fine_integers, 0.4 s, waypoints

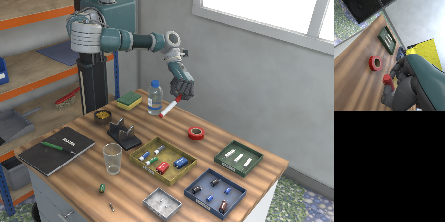R 577 -114 108, 7 -39 -92, 100 -1 8, 6, tips 18 32 107, 18 60 108, 6 45 63, -10 42 57, -22 41 51. Camera 1217 -978 753, -53 65 -55, 76 65 5
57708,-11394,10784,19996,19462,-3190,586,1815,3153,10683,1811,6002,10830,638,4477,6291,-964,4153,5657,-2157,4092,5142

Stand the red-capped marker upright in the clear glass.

59157,-18819,15233,22680,19362,-58,0,1688,3646,10369,1952,5240,10458,638,4428,6352,-1065,4236,5569,-2138,4134,5096
